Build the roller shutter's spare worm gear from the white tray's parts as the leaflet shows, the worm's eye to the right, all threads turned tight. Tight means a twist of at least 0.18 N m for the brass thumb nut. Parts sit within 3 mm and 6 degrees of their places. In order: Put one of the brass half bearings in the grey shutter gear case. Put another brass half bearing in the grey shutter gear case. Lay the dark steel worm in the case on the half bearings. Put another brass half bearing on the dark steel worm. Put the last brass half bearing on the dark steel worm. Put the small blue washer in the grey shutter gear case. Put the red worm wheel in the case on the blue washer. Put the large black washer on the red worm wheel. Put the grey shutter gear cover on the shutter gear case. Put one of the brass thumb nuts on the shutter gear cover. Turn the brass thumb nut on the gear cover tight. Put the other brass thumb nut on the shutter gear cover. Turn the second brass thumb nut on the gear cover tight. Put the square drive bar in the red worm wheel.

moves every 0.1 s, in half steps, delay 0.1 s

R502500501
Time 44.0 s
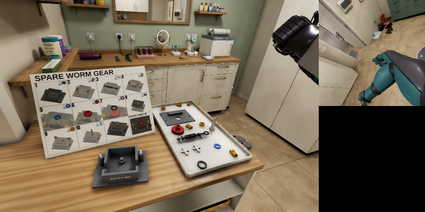C530 R636531394555537575564539434093t515490622i521603619m504605623r487605619l472601598e592512350

R502494501
R502482501e500480500
R501466503e500464500
R503454504e499454502
R504452502e502452501
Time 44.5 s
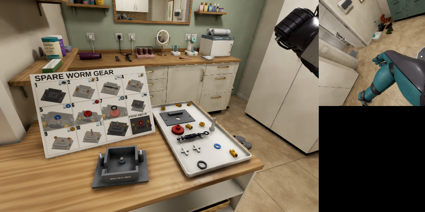C530 R636526394555537575564539434093t515490622i521603619m504605623r487605619l472601598e592507350

R502454501e500454500
R502460501e500458500
R502470501e500468500
hold
hold
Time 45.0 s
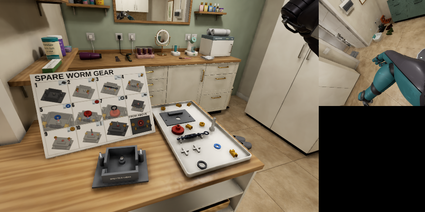C530 R636514393555537575564539434093t515490622i521603619m504605623r487605619l472601598e592496350

hold
hold
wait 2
R502498505500498500500
R499498515499492497500
R494500528498484492500
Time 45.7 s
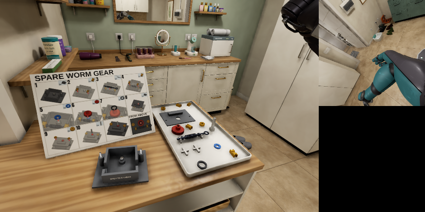C530 R636514394554536576565539435093t515490622i521603619m504605623r487605619l472602598e592495350

R487498541498478487500
R479496552498470483500
R468496565496460478500
R456496574494454472500
R442498580493448467500
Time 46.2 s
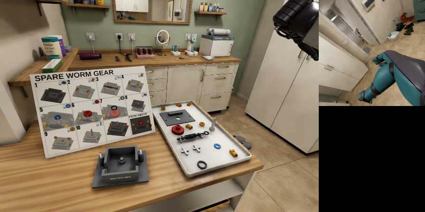C530 R629513408537532587586525455093t515490622i521603619m504605623r487605619l472602598e589499352

R426498585493440462500
R406500584492434455500
R387506581491430448500
R369514571492426442500
R349524558495422436500
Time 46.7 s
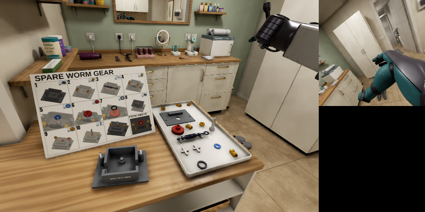C530 R602514431496533594598483510093t515490622i521604619m504605623r487605619l472602598e583508355

R334536541497418433500
R322548519499416429500
R317562496502414428500
R320574472506414429500
R332578454513412428500
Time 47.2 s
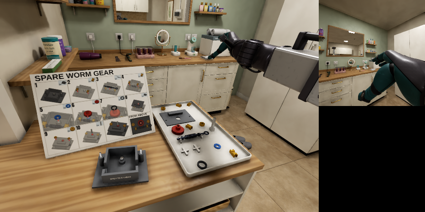C530 R554527436458550575538434565093t515490622i521604619m504605623r487605619l472602598e575522356

R356576447519414426500
R388566454526416425500
R420560467530418421500
R454554480533420420500
R482556486532424422500
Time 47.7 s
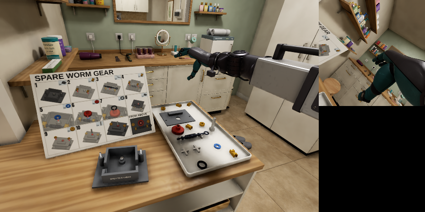C530 R522546423454570555439430539093t515490622i521604619m504605623r487605619l472602598e571530362

R507558488528426426500
R524556488520430432500
R541552490514436439500
R550544490509442448500
R555536491506448455500
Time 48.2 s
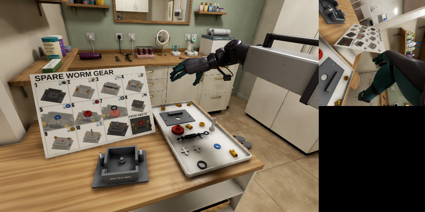C530 R527561420470583548405481474093t515490622i521604619m504605623r487605619l472602598e573524380

R556526493500456462500
R552518496497462467500
R545512497498470474500
R535508498497478480500
R524504497498486487500
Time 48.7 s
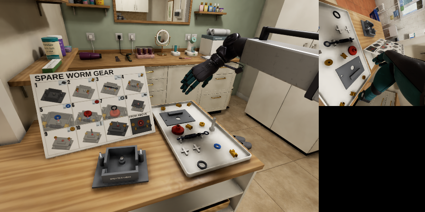C530 R539568417480589540419508441093t515490622i521604619m504605623r487605619l472602598e575521391

R513500500498494495500
R506500501
R502500501498500499500
hold
hold
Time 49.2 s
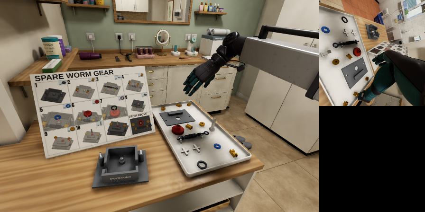C530 R542568417482591538423511438093t515490622i521604619m504605623r487605619l472602598e575520393

hold
hold
R506498501
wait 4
Ri501500500r500495502l500499500
Ri502500500m501500500r500474502l501486506
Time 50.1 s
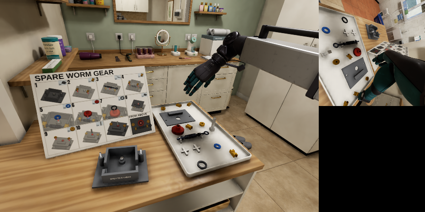C530 R542568417482591538422511438093t515490622i521604619m504605623r487605619l472602598e575520393

Rm502500500r501442488l504458504
Ri502500500r503435464l508440486
Rr504453458l508447469
Rr503481469l507470469
hold
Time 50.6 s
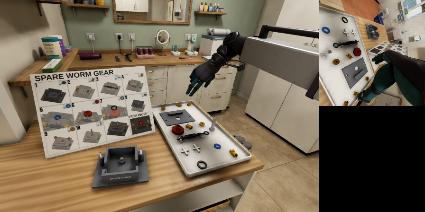C530 R542568417482591538422511438093t515490622i524603619m506605623r491534587l479538584e575520393

Rr500499495
R505502496t500503500i500498501m500497500r500499497l501499497
R512506481498502499500t500507500i500494502m500493500l501500498
R521512464496506500500t500510500i500491503m500490500
R530518443494510499500t500511500i500490503m500489500
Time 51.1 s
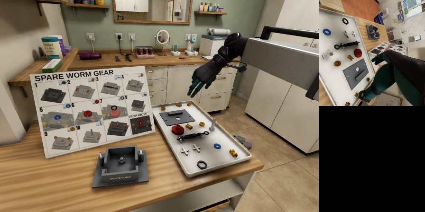C530 R543569414483591538422511439091t515495622i524600620m506601623r491531578l481532571e576520392

R537524429494516499500t500511500i500490502m500489500
R543526419496520503500t500511500i500490501m500489500
R546526413497522505500t500510500i500489501m500489500
R547526412497524505500t500508500i500489500m500489500
R548522414494524506500t500506500i500489500m500489500
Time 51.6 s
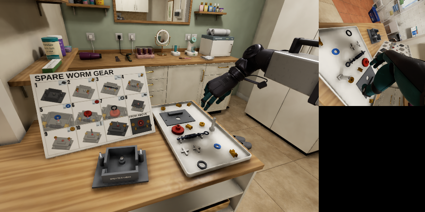C530 R554576393487592537412507453058t515511622i524584623m506584623r491531578l481532571e585526369

R546520413490524506500t500505500i500490500m500488500
R542516420482522504500t500506500i500490500m501489500
R539512430474518498500t500507500i500495500m501495500
R533512443469516495500t500508500i500495500m500496500
R528516451467514494500t500508500
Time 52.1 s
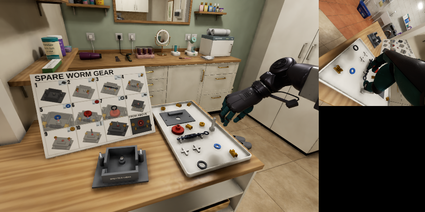C530 R565581371492596525404500471035t515520622i524570623m507569623r491531578l481532571e596531346

R523522460468510492500t500503500
R520530470471508491500t500504500
R515534481479506493500
R508530489487504495500
R504522497
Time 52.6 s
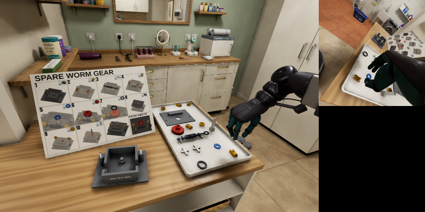C530 R570587362499600503402499480026t515526622i524567623m506567623r491531578l481532571e599535345

R502510501
hold
R502500501
hold
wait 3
R502516501
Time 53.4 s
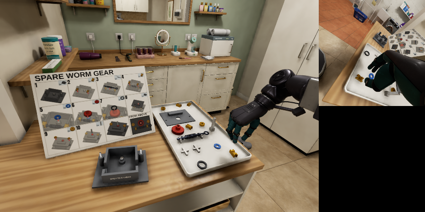C530 R571590361500600501402500480025t516527622i524567623m506567623r491531578l481532571e599537345

R503536499
R501552498
R501560498
R503552499
R503538499500502500500
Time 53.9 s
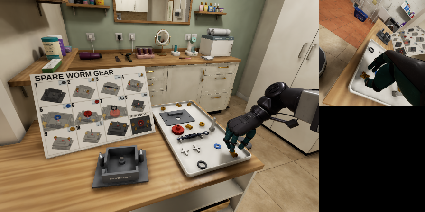C530 R571602360500600500402500481025t516527622i524567623m506567623r491531578l481532571e599546345

R502526501
R502516501500500500500
R502508501
hold
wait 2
R499498502t499500500
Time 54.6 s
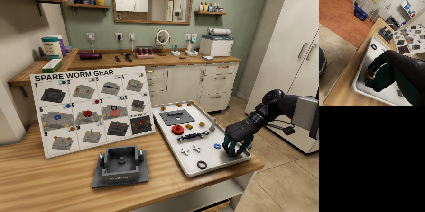C530 R571607360500600500402500481025t515527622i524567623m506567623r491531578l481532571e599551345

hold
hold
Rt500502500i500497500m500498500
Rt500506500i500494500m500495500
Ri500494500m500495500
Rt500506500i500494499m500495500
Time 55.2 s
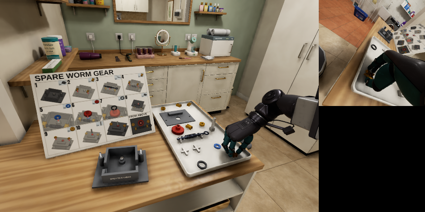C530 R570607360500600500402500481021t515529622i524565623m506565623r491531578l481532571e599551345

Rt500505500i500495499m500495500
Rt500500499i500495499m500495500
Rt500502499i499499500m500499499
Rt501507497i499498499m500498498r500500498l501500499
Rt502513496i499497500m500497498r500499496l502499496
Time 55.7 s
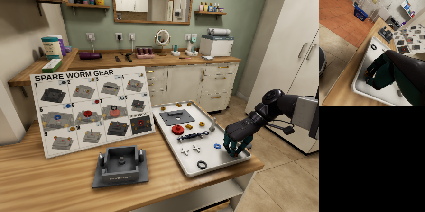C530 R570607360500600500402500481013t515532622i524559622m506560623r491531578l481532571e599551345

Rt502514495i499495499m500494498
Ri499494499r500499496l502499496
R502496501t501511496i499493498r500499496l502499496
R502492501r500499496l501499496
R502486501m499494497r500499496l501499496
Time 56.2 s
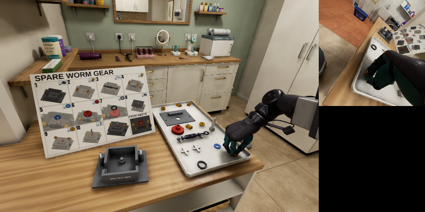C530 R571607360500600500402500481010t515535622i524560622m506560623r491530574l483531565e599551345

R502482501r500499496l501500496
R502480501r500499496
R501482503r500499496l501500497
R501488503m500495498r500499496
R502496501
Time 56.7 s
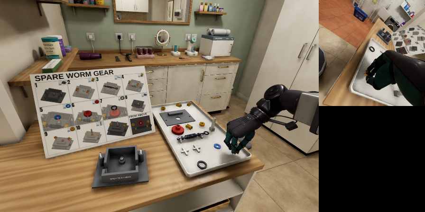C530 R571602360500600500402500481010t515534622i524560622m506560622r492529569l484530560e599547345

Rr500500496l500501499
hold
hold
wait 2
R502482501
R501458503
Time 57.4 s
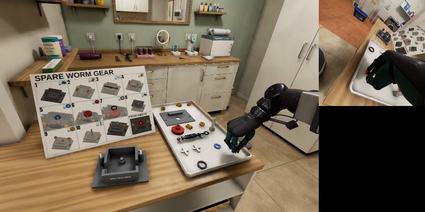C530 R571601360500600500402500481010t515534622i524560622m506560623r492528565l483531557e599547345

R497434501
R488420498499500502500
R459424492499500506500
R429438485500500509500
R408456481498502512500
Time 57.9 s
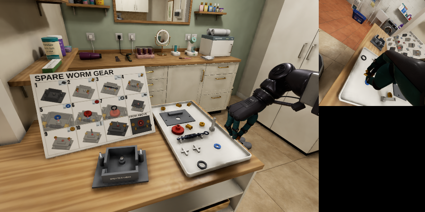C530 R564583359498600500402498481010t515534622i524560622m506560623r492528565l483531557e596533343

R399470478497502514500
R397480477494500515500
R396486479490500515500
R395492481485502512500
R395498481483502511500
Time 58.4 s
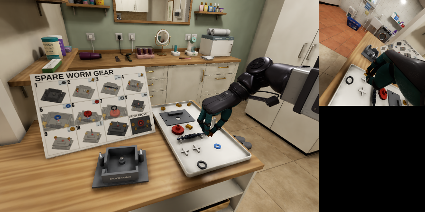C530 R536576352487599494403486482010t515534622i524559622m506560623r492528565l483531557e578530340

R396504479485502512500
R396508479488502514500
R397510477490502515500
R397514477492502516500
R399524478493502514500
